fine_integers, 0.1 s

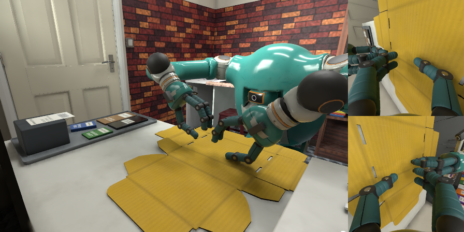R 584 19 63, -2 70 -71, -3 71 70, 35, tips 0 -26 146, 12 26 146, -12 26 146. L 575 95 34, 3 -74 -67, -2 67 -74, 34, tips 0 25 145, 12 -26 146, -12 -26 146. Base. Camera 967 331 252, -65 -70 -30, -73 68 -2
58426,1880,6310,501,-28963,-11855,3493,0,-2646,14571,1152,2556,14645,-1152,2557,14645,57533,9500,3398,-400,28583,-12594,3373,0,2520,14482,1151,-2562,14636,-1152,-2563,14636,0,0,0

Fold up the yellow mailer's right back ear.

59890,-914,6351,466,-28989,-11654,3485,0,-2572,14565,1151,2511,14650,-1151,2512,14650,57489,9476,2309,-438,28673,-12625,5196,0,4339,14784,1152,-2521,14709,-1151,-2521,14709,-3,4,6
